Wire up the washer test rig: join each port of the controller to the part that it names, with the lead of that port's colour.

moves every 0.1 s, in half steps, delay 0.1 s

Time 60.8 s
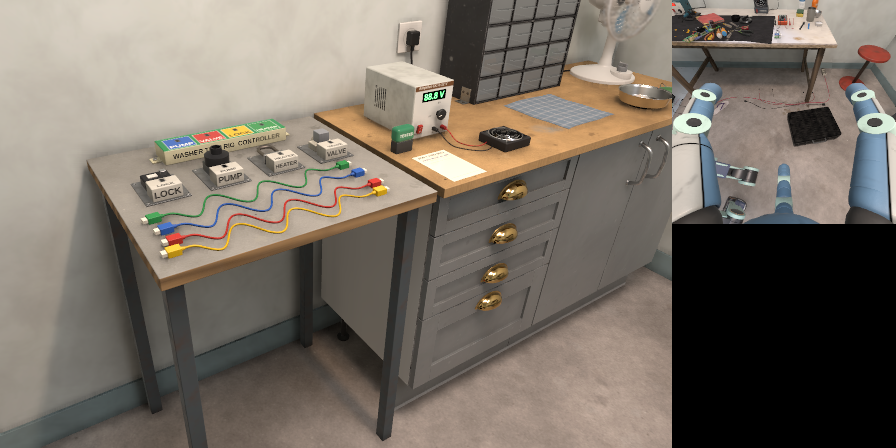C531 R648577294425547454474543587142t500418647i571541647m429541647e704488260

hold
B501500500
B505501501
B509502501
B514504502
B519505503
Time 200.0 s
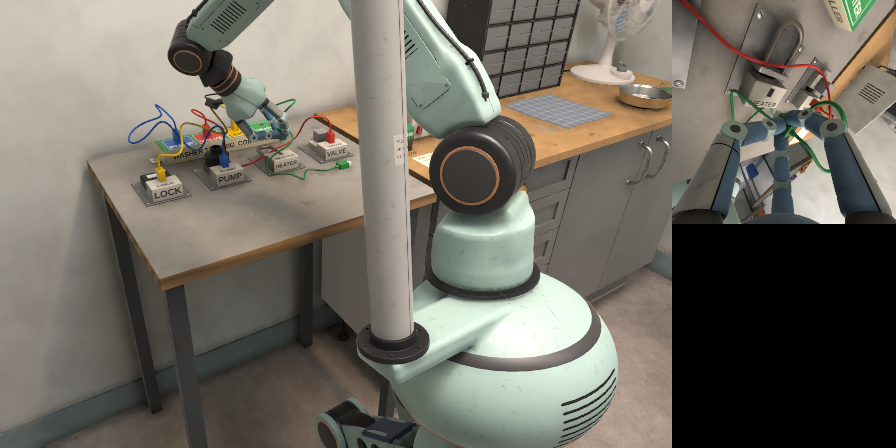C531 R474604518556576534563434542007t500494643i513503646m486504646e501508460

R497516503
Rt500502499
R500502500
hold
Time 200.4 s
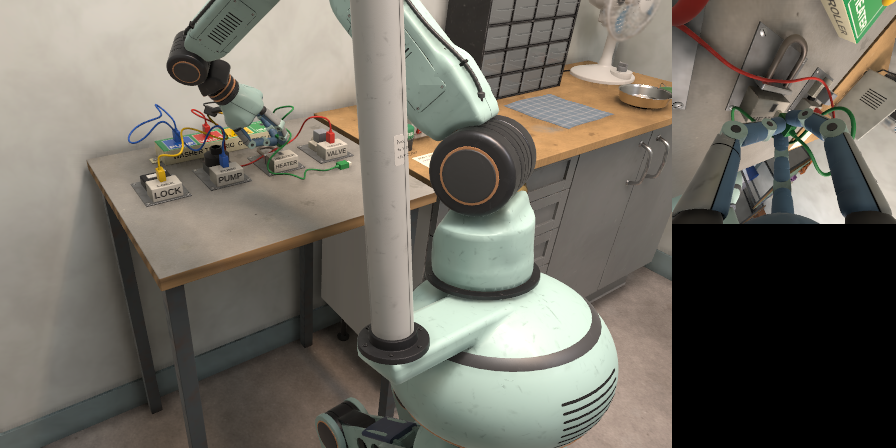C531 R473608520556575535562434542007t500494643i513503646m486504646e499511461

hold
R502502501502500506500
R504506501501500510500
R504510501500500508500
R500512500500500506500t500507496i478492488m522492488
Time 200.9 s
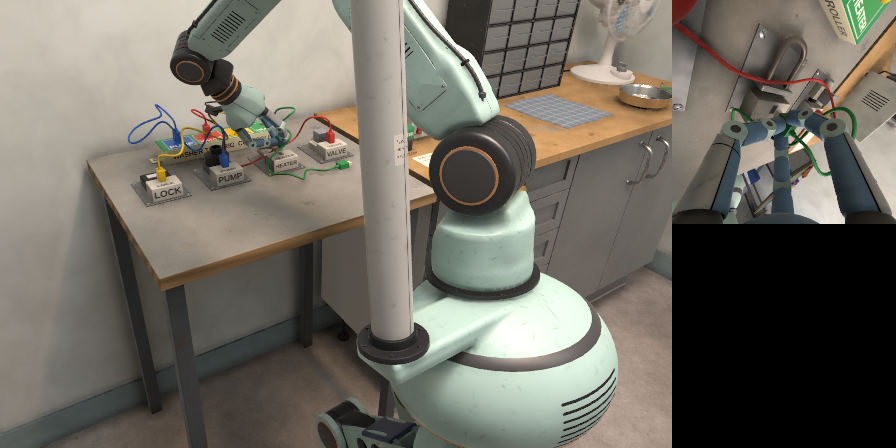C531 R473609520553577535565436541007t500493643i513503646m486504646e500510461

R500514500
R500512500
R500510500i478492487
R500510500
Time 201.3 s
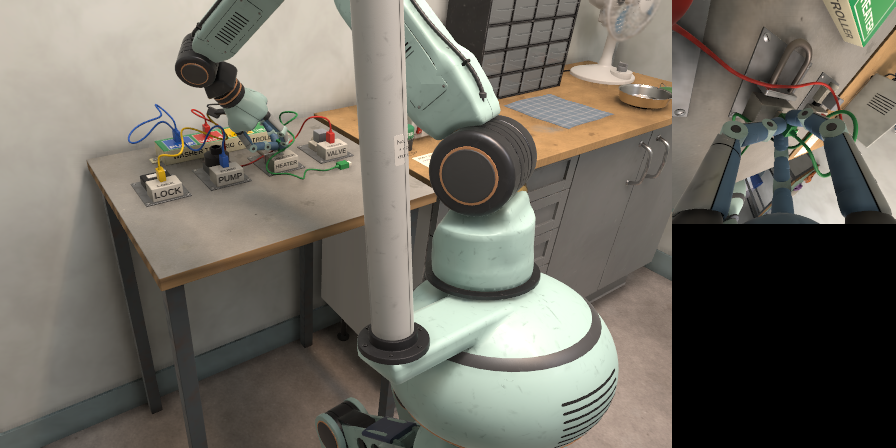C531 R473611520551578535567438541007t500494642i514503647m486504646e500510461

R502512501
R502514501
R502514501
hold
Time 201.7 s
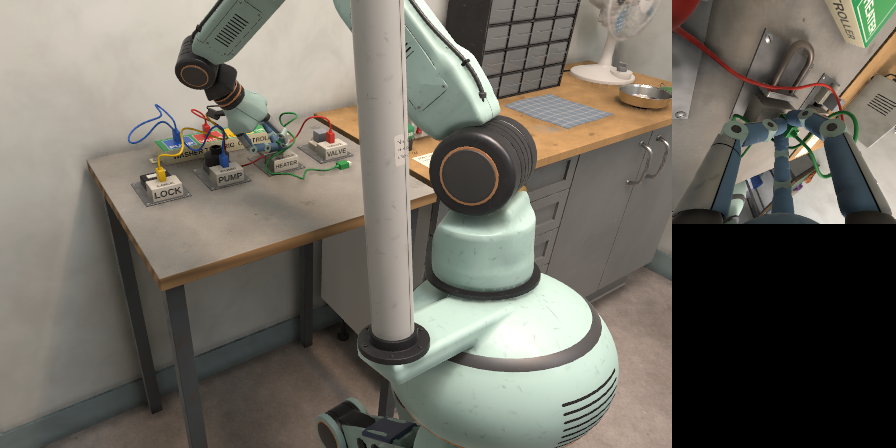C531 R473612520551578536567438541007t500495642i513503647m486505646e500510461

R502512501
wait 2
R502516501t500508495i474489483m526488484
R502520501t500509495i472488482m527488483
R502522501m527487482
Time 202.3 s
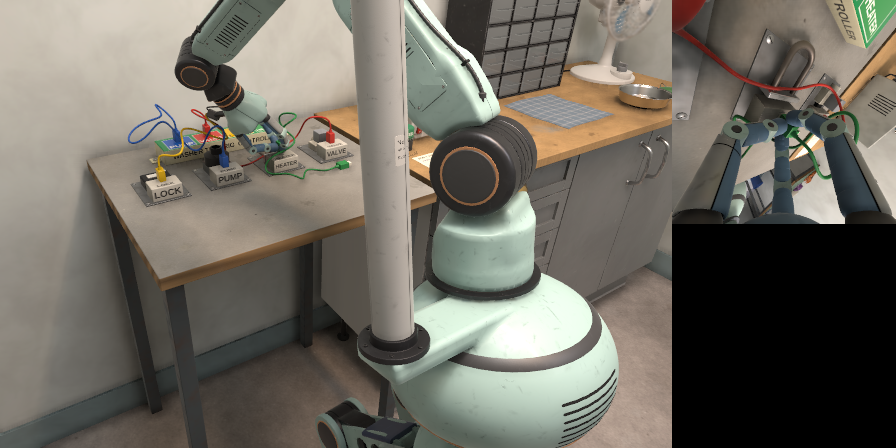C531 R473612520551578536567438541006t500496642i513504647m486505646e500511461

R503520503
R505522503t500508495
R505524503i472487481
R505524503
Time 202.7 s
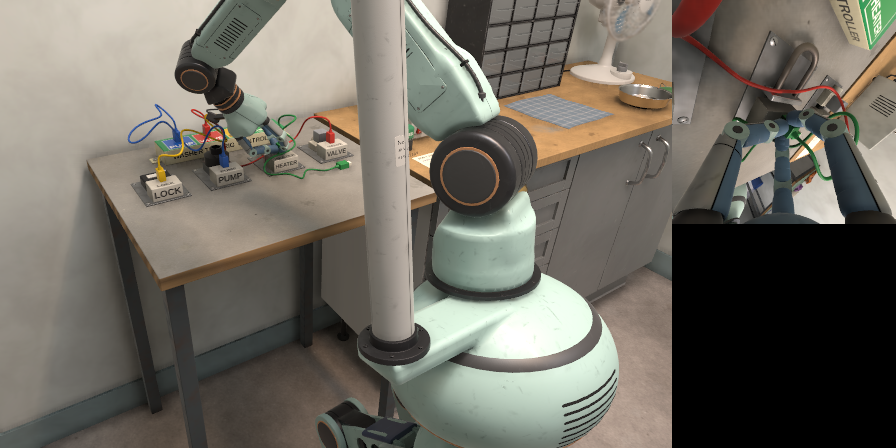C531 R473613520551578536567438541005t500497641i513504647m486505646e499511462

hold
hold
R505512505i473488482m527487483
R505508505t500499500i479492487m521491488
R505504503t500489505i493500496m507499496
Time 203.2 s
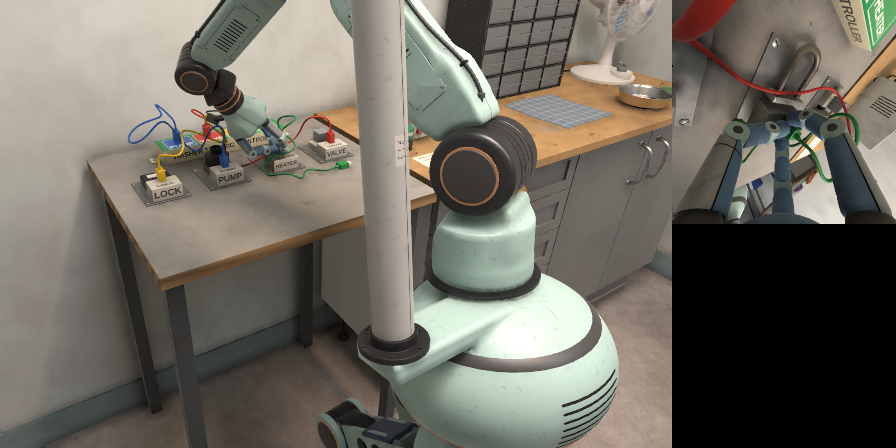C531 R473614520551578536566438541004t500499640i513504647m486505646e499512462

R505498503t500482507i503506500m498505500
R500484500t500482506i505507500m496506500
R495466495501500502500t500486504i505508501m496507501
R493440491504494507500t500489503i503506501m497506501
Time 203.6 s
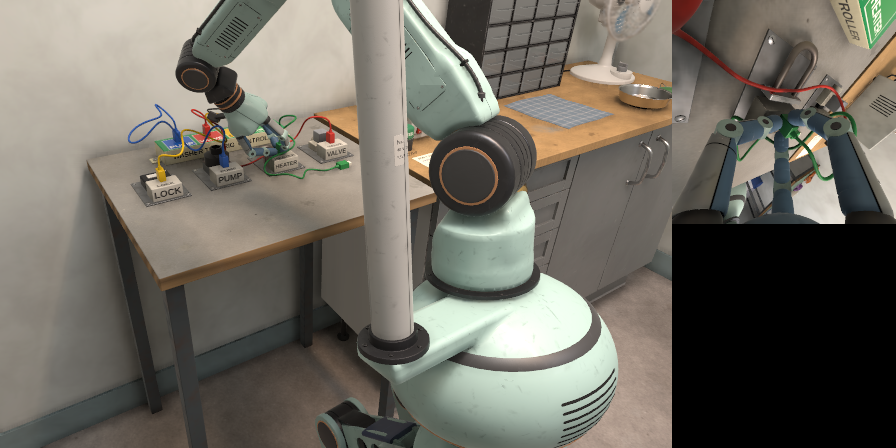C531 R473612520551578535567438541017t500485645i516507646m483507646e500511461

R498420492505484511500t500498501i501502501m499502501
R508416492496464499500t500502500i499500500m501500500
R515428494483446482500
R517442495477438471500
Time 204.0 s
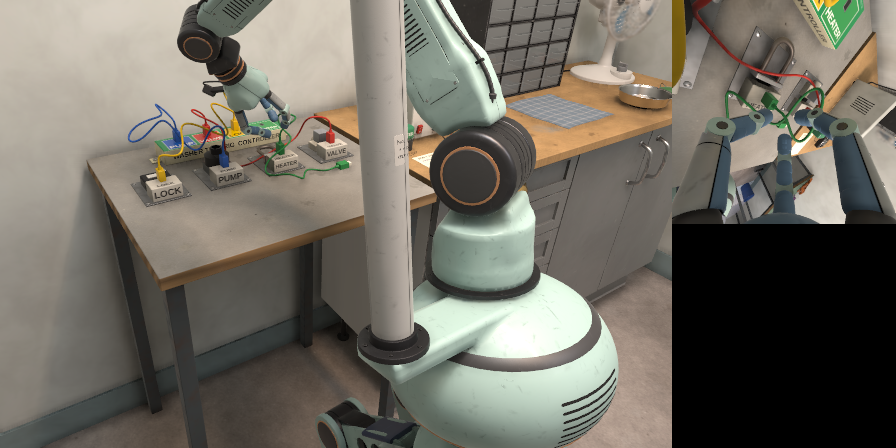C531 R473597519543580542562440550028t500477647i519511647m481511647e509500455

R519454495476438467500
R521466492475438463500
R521474492474438459500
R521484492474438458500
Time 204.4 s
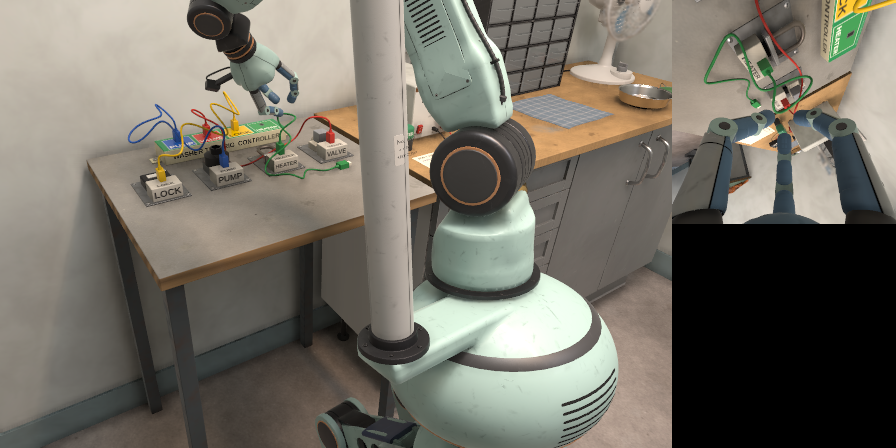C531 R477586517540578548516442580026t500479647i518511647m482511647e517494450

R521488494472440458500
R521492494471440456500
R523494494471440456500
R523498492471440454500
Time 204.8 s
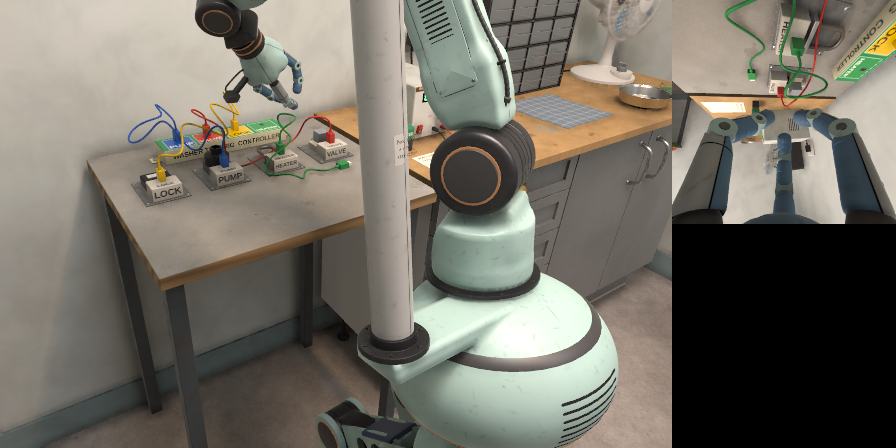C531 R481583516541575551462463585026t500479647i518511647m482511647e521492447

R523498492470442452500
R521500492468442451500
R523504492468442451500
R523508494467442449500
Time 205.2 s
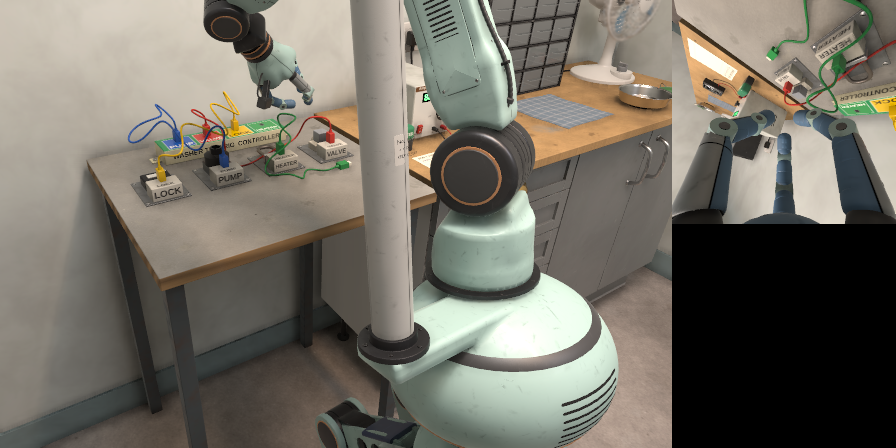C531 R486583514544572553422502562026t500479647i518511647m482511647e523490446

R523512494465444448500
R523520492463446448500
R523530492460444445500
R523552494459448441500
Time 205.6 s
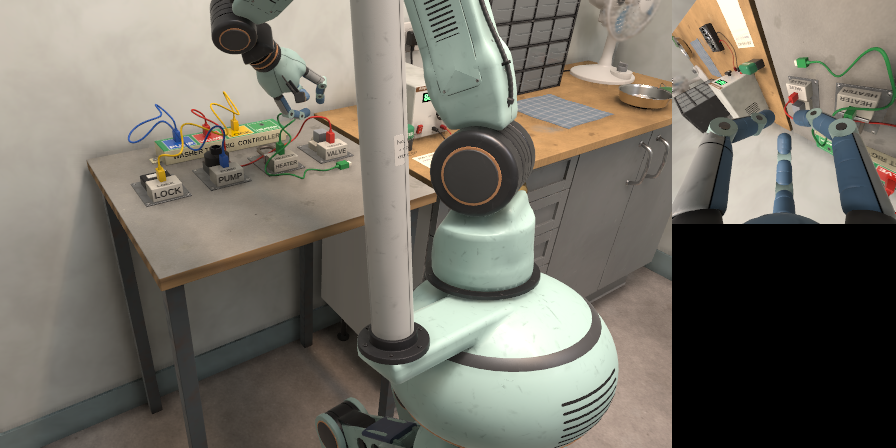C531 R491585513548569554412541525026t500479647i518511647m482511647e523490446

R521574494457454441500
R518586497461466449500
R517586501470478461500
R513568509480490474500
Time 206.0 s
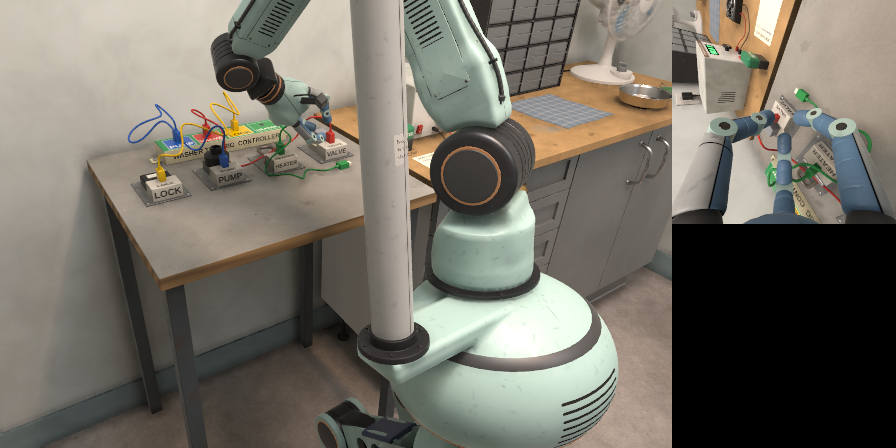C531 R496600511558563552441576473026t500479647i518511647m482511647e513497452

R508542514490500486500
R506524513
R505512509
hold
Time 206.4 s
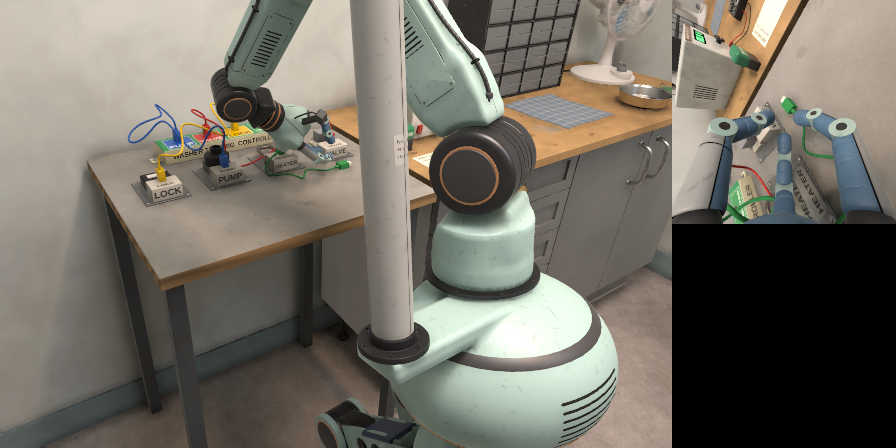C531 R499611514564560548452580464026t500479647i518511647m482511647e505504458

hold
hold
R508508508
R521520515
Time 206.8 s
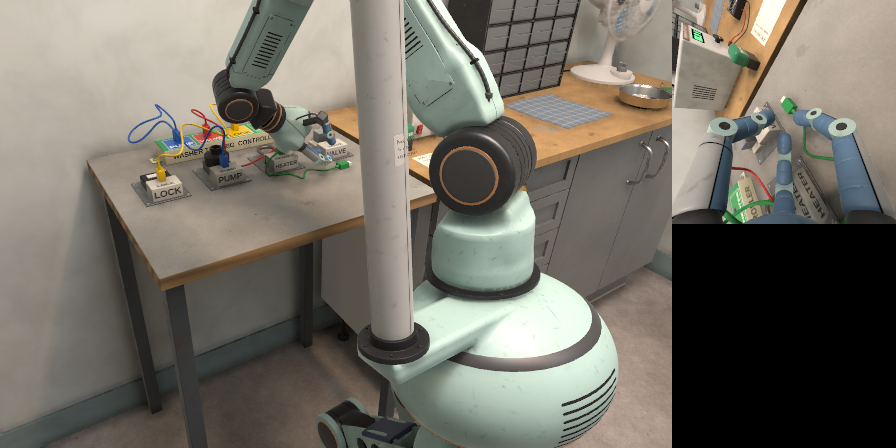C531 R499611514564560548452580464025t500479647i518511647m482511647e505505458

R531530522
R537534527
R532528524
R523522516501500502500
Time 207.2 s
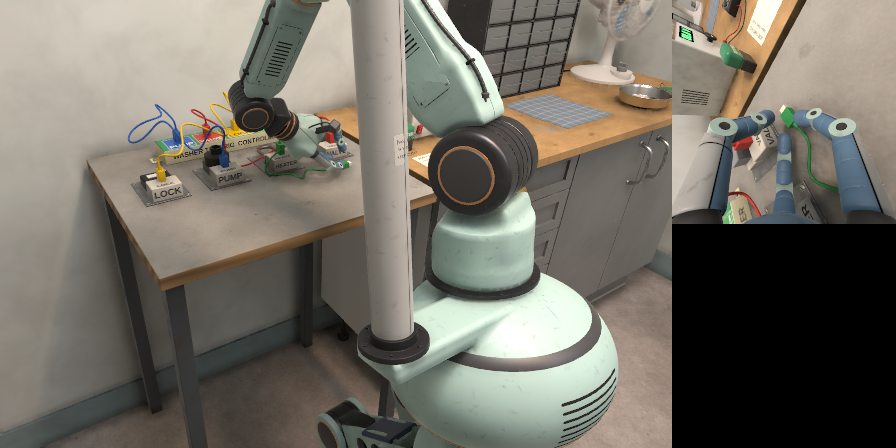C531 R506618520564560548452580464025t500479647i518511647m482511647e505507462

R512516507
R504512501
R500506500
hold
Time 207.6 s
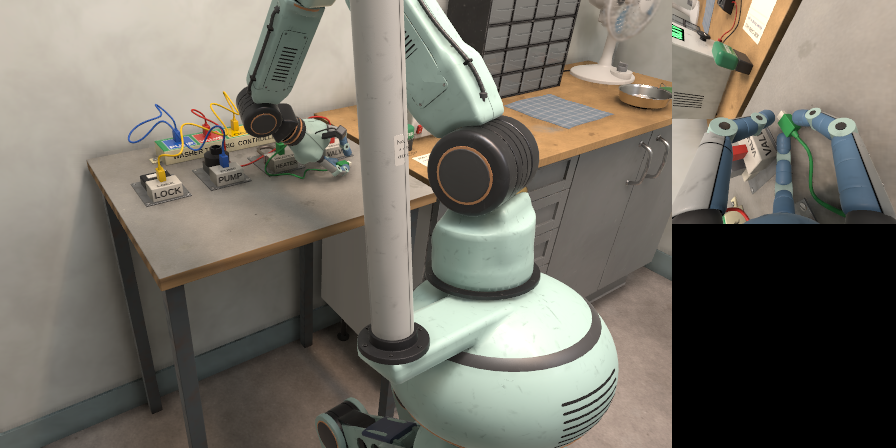C531 R508620521564560548451580464024t500479647i518509646m482509646e505509464

hold
Rt500506500i495499501m505499501
Ri491497501m509497501
Ri495499500m504499500
Rt500506499i499501499m500501499
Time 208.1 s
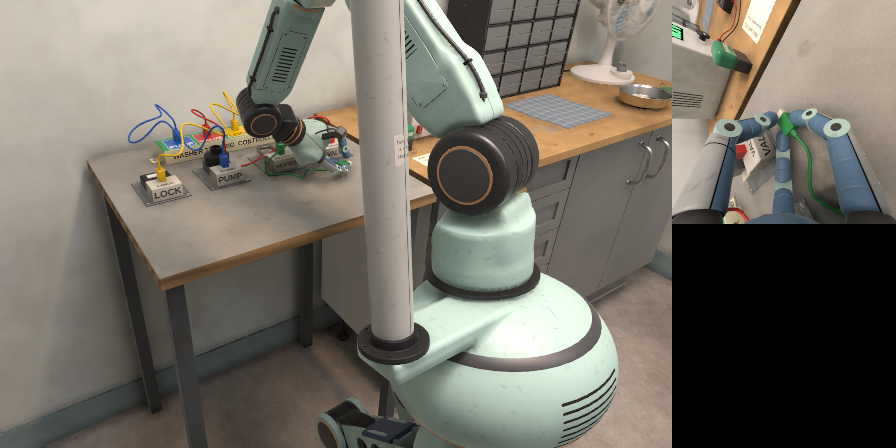C531 R508621521564560548451580464017t500484647i515507648m485507648e505509465

Rt500503499i494499497m506498497
Rt500507496i488495494m513495494
Rt500510494i481491490m519491490
Rt500511493i478490487m522490487
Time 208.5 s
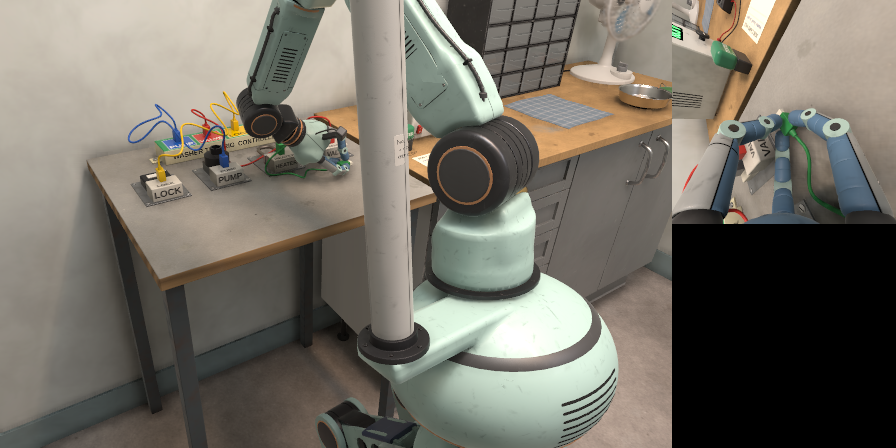C531 R508621521564560548451580464011t500490645i515505647m485505646e505509465

Rt500508496m521492488
Rt500506497
Rm521493488
hold
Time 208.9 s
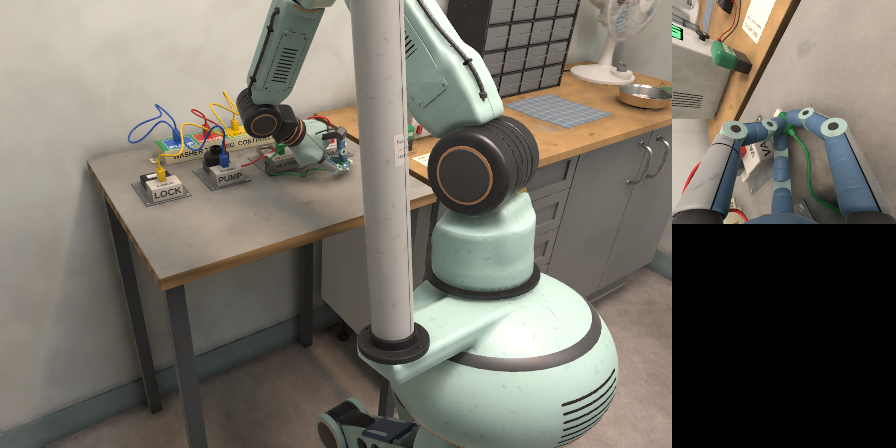C531 R508621521564560548451580464007t500494643i514503646m486503646e505509465

R500502500i478494488
Rt500505497
R500504500
Rm522494488
R500498500
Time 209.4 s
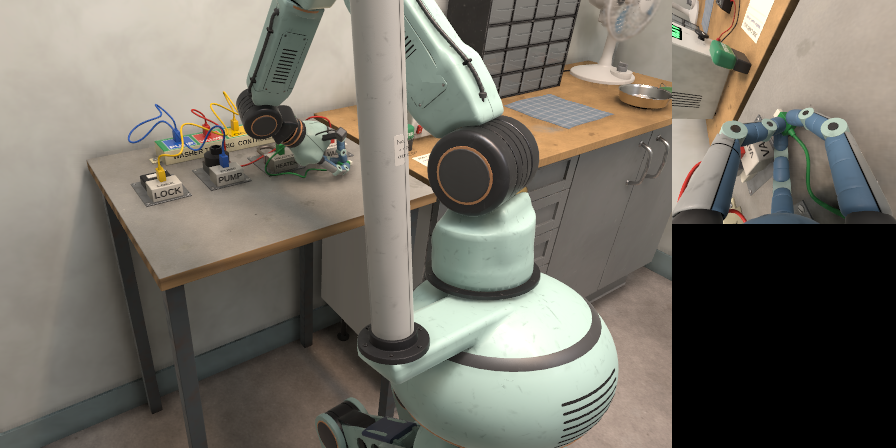C531 R508621521564560548451580464007t500494643i514503646m486503646e505509465

R500484500
R498466501499500502500
R497442503494500508500
R492420508488500516500
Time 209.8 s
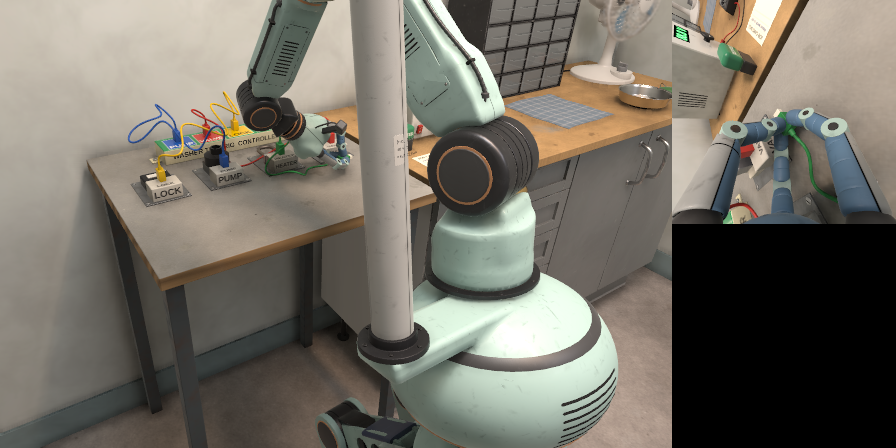C531 R508616521563562547450579464007t500494643i514503646m486504646e507507463

R484402517481502528500
R473396524475502536500i477495488
R463404537470502542500
R455424548469502544500
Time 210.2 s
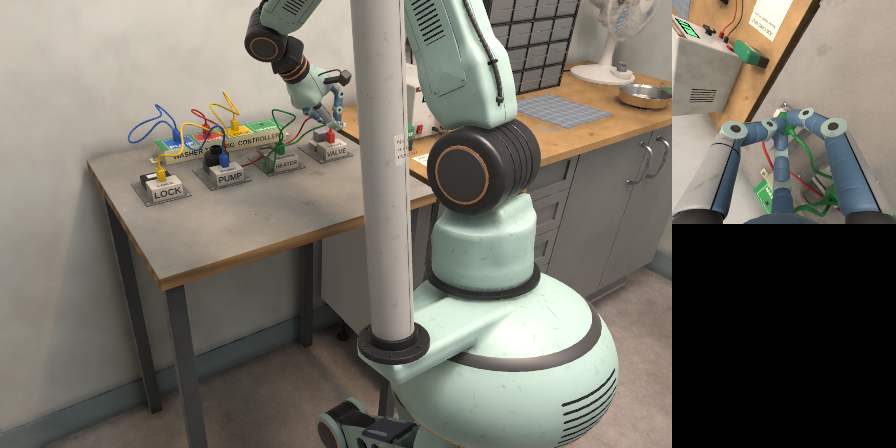C531 R503596525547581536434559453007t500494642i514503646m486504646e521494455

R453448555469502544500t500504498
R450466558469502544500m523494488
R448484560469500544500
R446494561469500546500
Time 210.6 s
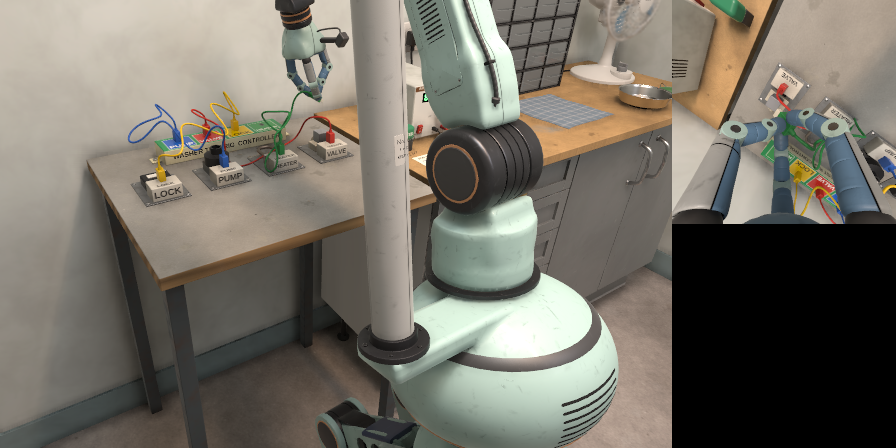C531 R491586536518597514420523445007t500494643i514503646m486504646e526494458

R446504559469502546500
R448510558469502546500
R446516559469502546500m523495487
R446524561469502546500
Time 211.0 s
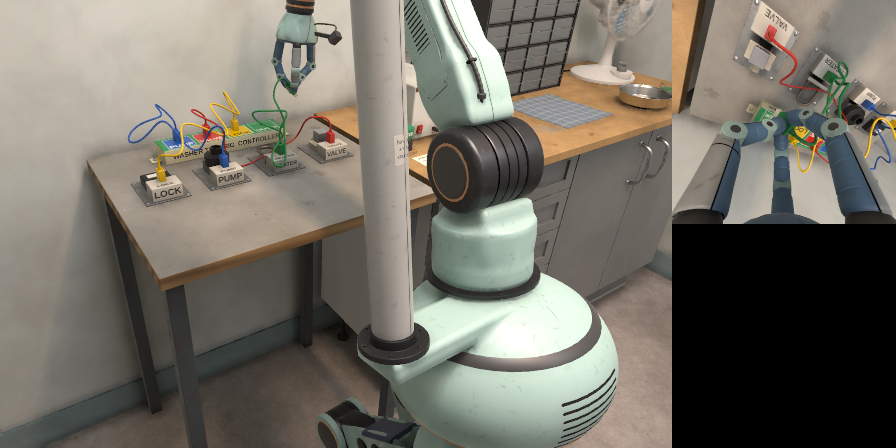C531 R479586549484598491419482445007t500494643i514503646m486504646e524505474

R444536561469502546500
R444548559471502543500i477495487
R451564549475502536500
R460578536482502526500
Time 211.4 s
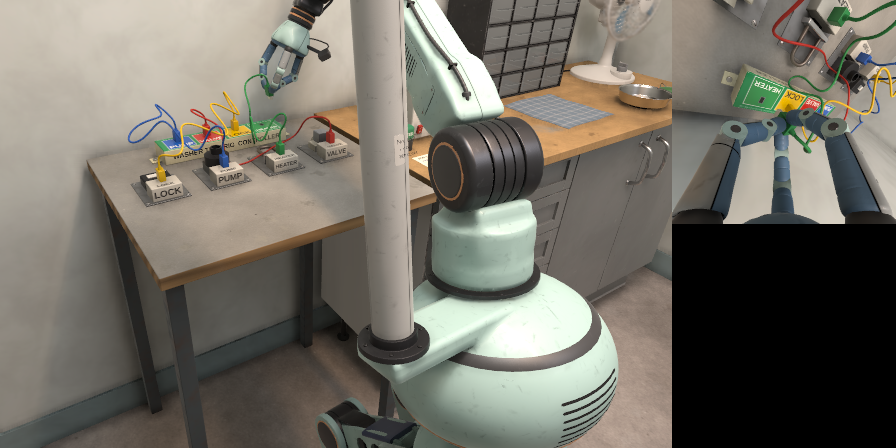C531 R466593561455585472430447453007t500494643i514503646m486504646e523528494

R478568519489502513500
R491552507495502505500i476496487
R498532501
R499516498
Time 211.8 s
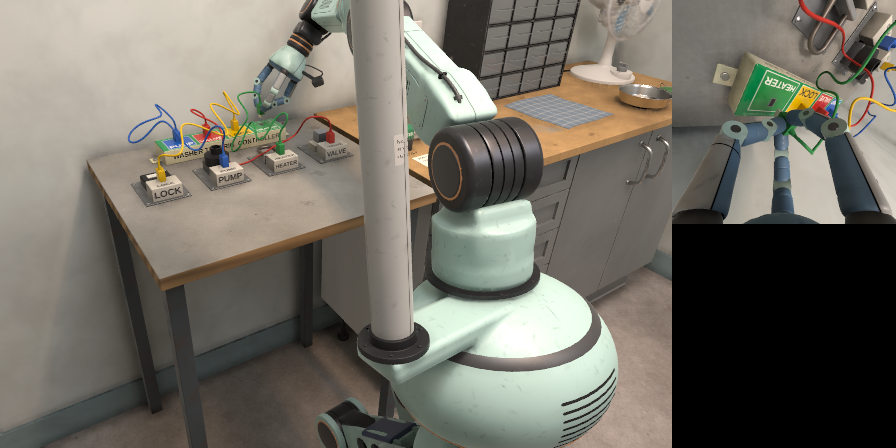C531 R462605565447578467434438457007t500494643i514503646m486504646e523548503

R500508500
Rt500503498
hold
hold
R501508498
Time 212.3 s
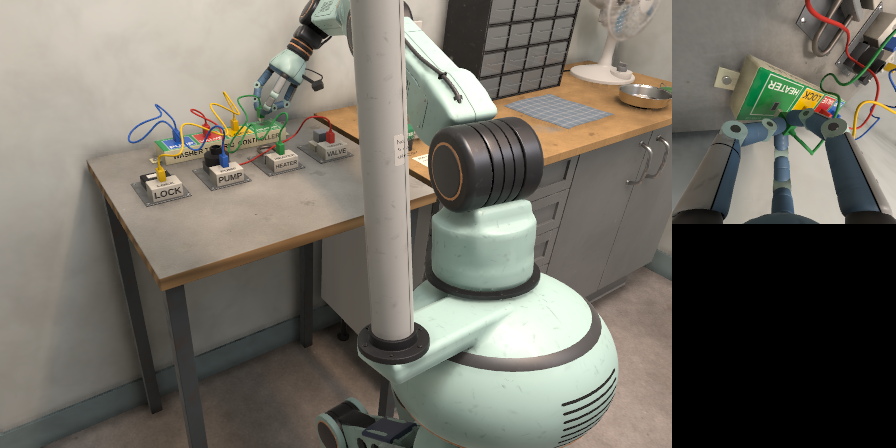C531 R462607565447578467434438457007t500494642i514504646m486504646e522548503

R501516496501498502500t500503499
R501516498m524495487
R502514499
hold
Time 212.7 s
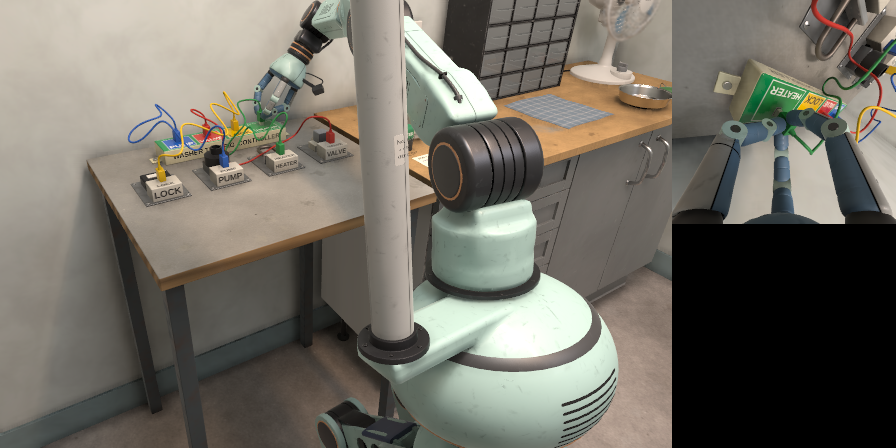C531 R462609564447578467435437457007t500494643i514504646m486504646e523548503

R500508500m524495487
hold
R498508501t500502499
hold
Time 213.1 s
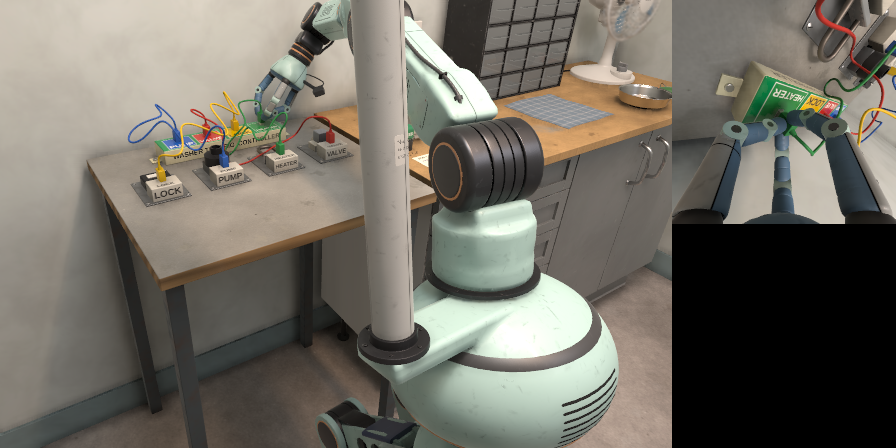C531 R463610564447578467435437457007t500495643i514504646m486505646e523548503

hold
hold
R500512500t500505497i471492481m529492481
R500516500t500506496i469491480m530491480
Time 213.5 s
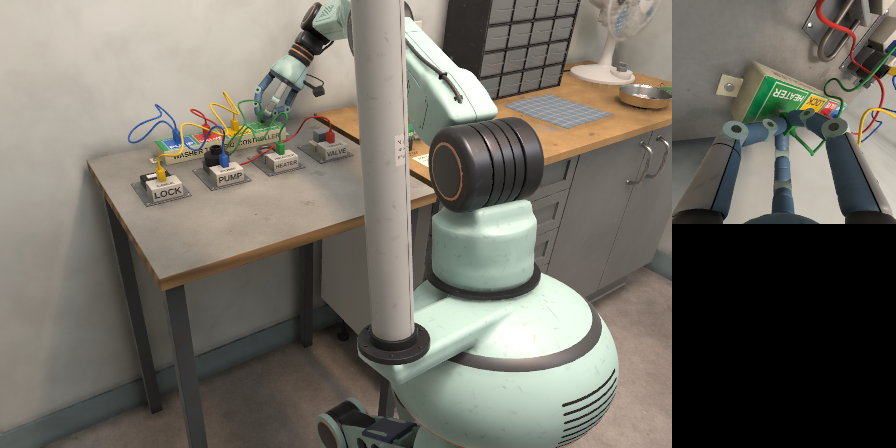C531 R462610564447578467435437457007t500495642i514505646m486505646e523548503

R498518499
R498520499t500505497i470492481m529491481
R498522499t500504498
R498522499
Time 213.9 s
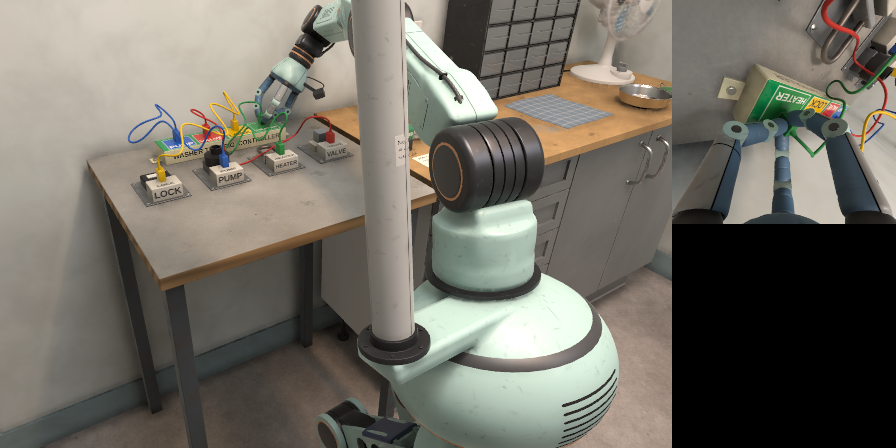C531 R463612564446578467435437457006t500496641i514505646m487505646e523549504

R498520499m529491481
R498524499
Rt500508495i474487483m526487483
R496522499
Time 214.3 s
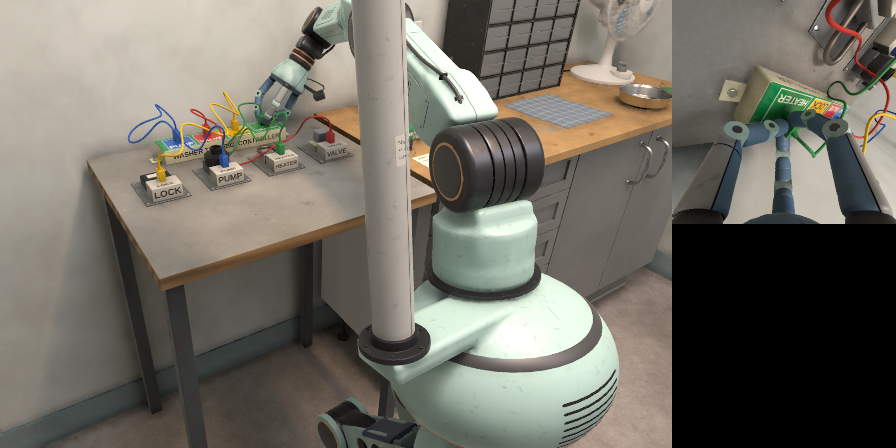C531 R463612564446578467436437457006t500497641i514506646m486506646e523549504

R496522499
Rt500506496
Rt500504497i479490488m520490488
R496514499t500501499i492496497m507496497
R496510499t500499500i501500500m499500500
R496504499t500496501i502502500m498502500
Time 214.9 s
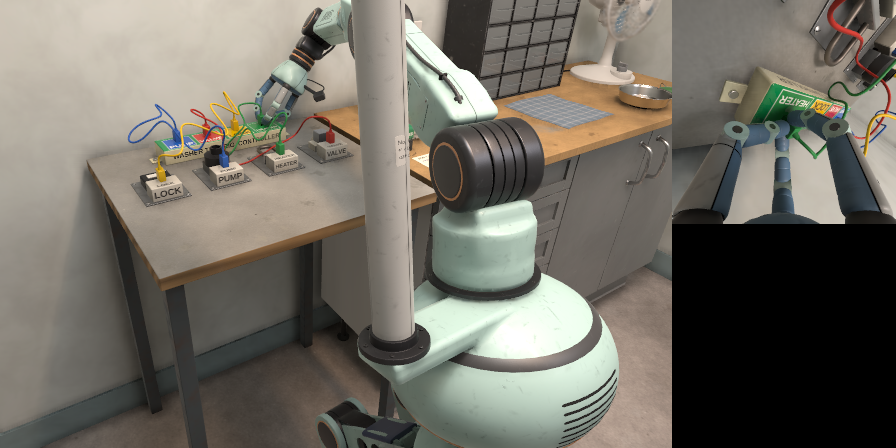C531 R463613564446578467435437457005t500498639i515505646m486505646e523549504

R496496499t500494502i504503500m496503500
R500482500t500474505i513511499m486511500
R507466504t500467505i516513499m486511500
R517444510t500474504i511509500m490508500
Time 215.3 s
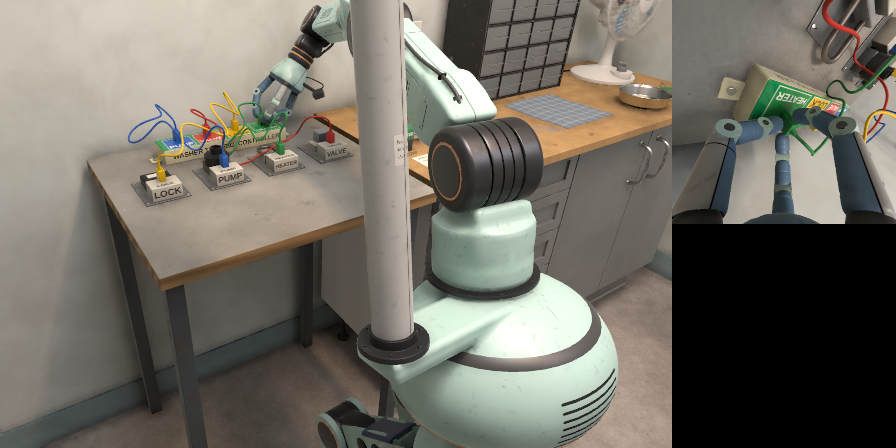C531 R463610564447578467435437457027t500484643i522511646m478511646e523549504

R523424508t500490502i504503500
R520406497i499500501
R516398481t500502501
R523418456
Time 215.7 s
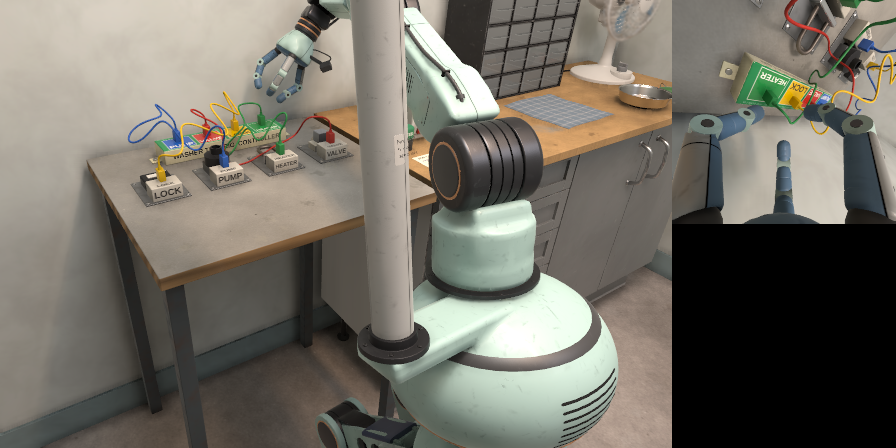C531 R467593565447578467435438457051t500466646i529517646m471516646e525544503

R533444433
R540460414
R546470404
R548478397
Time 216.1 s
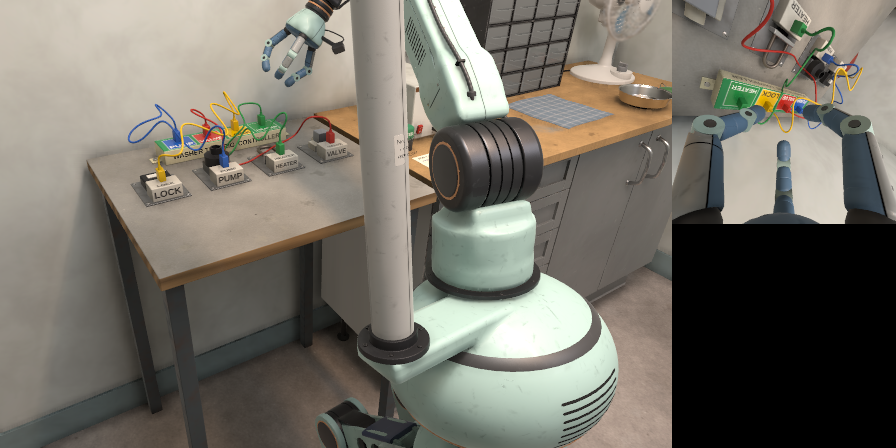C531 R474581549446578467435437457050t500467647i529517647m471516646e529518490

R551480394
R547484402
R542488412
R533490431
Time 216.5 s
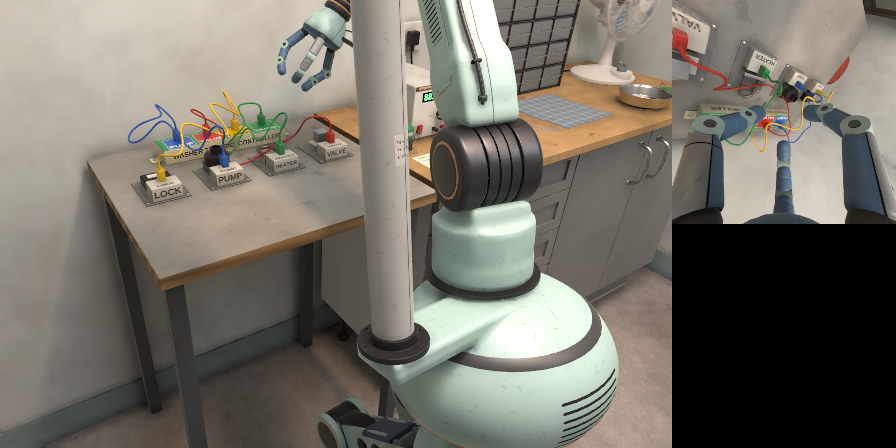C531 R485577527446578468435437457050t500467647i529517647m471516646e535499471

R524492452
R513496472
R504500491
hold
